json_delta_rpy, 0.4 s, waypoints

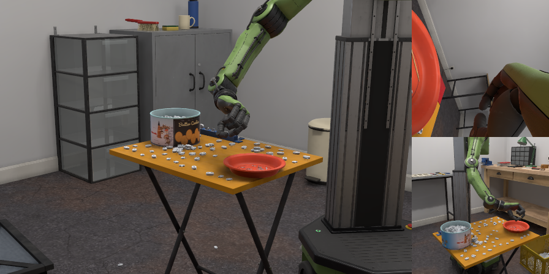R 355 -596 106, 65 -45 -61, 73 60 32, 1, tips 18 34 105, 19 57 107, 6 43 73, -10 40 65. Base. Camera 1707 -795 444, -97 10 -24, 10 99 1

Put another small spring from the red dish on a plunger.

{"arm": {"position": {"x": 22.8, "y": -19.1, "z": -22.4}, "rotation": {"roll": 16.5, "pitch": 10.3, "yaw": -21.3}, "thumb": {"thumb_x": 0.1, "thumb_y": 0.4, "thumb_z": 0.9}, "index": {"index_x": 0.0, "index_y": 1.8, "index_z": 1.0}, "middle": {"middle_x": -0.1, "middle_y": 0.2, "middle_z": 0.6}, "ring": {"ring_x": -0.2, "ring_y": 0.0, "ring_z": 0.9}}}
